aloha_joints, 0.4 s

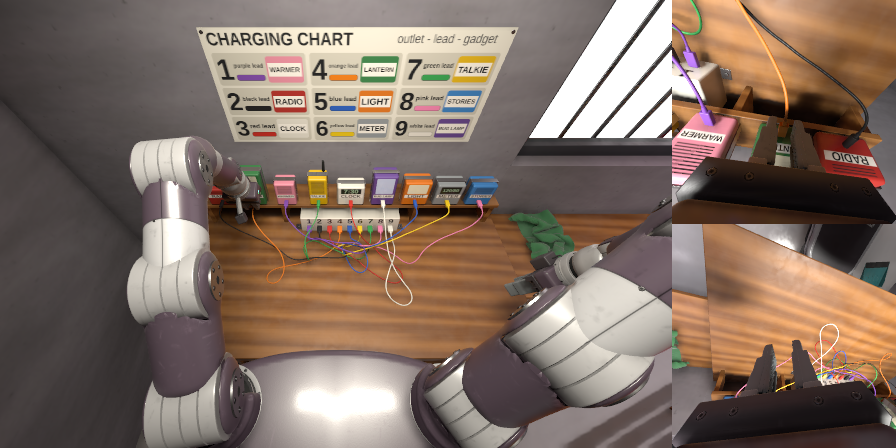R joints 57 23 0 124 30 39 -109, 297 -419 1027, 23 21 -95, -48 87 8, 25. L joints 9 49 2 88 10 19 -18, 609 265 962, 38 0 -93, 0 100 0, 22. Torso joints 750. Base. Head 0 52. Camera 18 -1 1619, 61 0 -79, 0 -100 0
[0.163, 0.855, 0.035, 1.536, 0.176, 0.334, -0.313, 0.23, 0.988, 0.409, 0.002, 2.171, 0.520, 0.677, -1.909, 0.26, 0.750, 0.000, 0.000, 0.000, -0.002, 0.908]

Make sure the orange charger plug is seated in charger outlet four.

[0.110, 0.693, 0.069, 1.711, 0.149, 0.264, -0.241, 0.26, 0.989, 0.409, 0.002, 2.170, 0.520, 0.677, -1.910, 0.26, 0.750, 0.000, 0.000, 0.000, -0.002, 0.907]
